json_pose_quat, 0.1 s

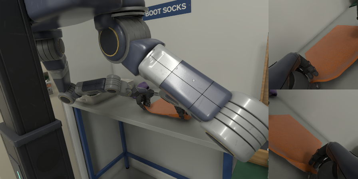R 418 -194 28, 30 5 -95, 94 13 30, 16, tips 15 31 124, 21 62 126, 4 62 125, -14 65 123, -30 64 111. L 418 15 29, 30 -4 -95, -94 13 -30, 14, tips 15 -33 125, 21 -61 127, 4 -62 126, -13 -63 122, -29 -66 111. Base. Camera -247 -522 384, 71 64 -29, 64 -76 -11
{"right": {"position": [0.418, -0.194, 0.028], "rotation": [0.099, 0.648, 0.746, 0.116], "gripper": 0.016, "thumb": [0.015, 0.031, 0.124], "index": [0.021, 0.062, 0.126], "middle": [0.004, 0.062, 0.125], "ring": [-0.014, 0.065, 0.123], "little": [-0.030, 0.064, 0.111]}, "left": {"position": [0.418, 0.015, 0.029], "rotation": [0.100, -0.650, 0.744, -0.116], "gripper": 0.014, "thumb": [0.015, -0.033, 0.125], "index": [0.021, -0.061, 0.127], "middle": [0.004, -0.062, 0.126], "ring": [-0.013, -0.063, 0.122], "little": [-0.029, -0.066, 0.111]}, "base": [0.000, 0.000, 0.000]}

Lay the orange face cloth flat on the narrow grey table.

{"right": {"position": [0.413, -0.193, 0.028], "rotation": [0.089, 0.649, 0.748, 0.105], "gripper": 0.041, "thumb": [0.015, 0.019, 0.124], "index": [0.021, 0.075, 0.126], "middle": [0.004, 0.074, 0.125], "ring": [-0.012, 0.075, 0.122], "little": [-0.029, 0.074, 0.110]}, "left": {"position": [0.413, 0.015, 0.028], "rotation": [0.093, -0.651, 0.746, -0.104], "gripper": 0.040, "thumb": [0.015, -0.019, 0.124], "index": [0.021, -0.074, 0.127], "middle": [0.004, -0.073, 0.125], "ring": [-0.013, -0.075, 0.123], "little": [-0.028, -0.075, 0.109]}}
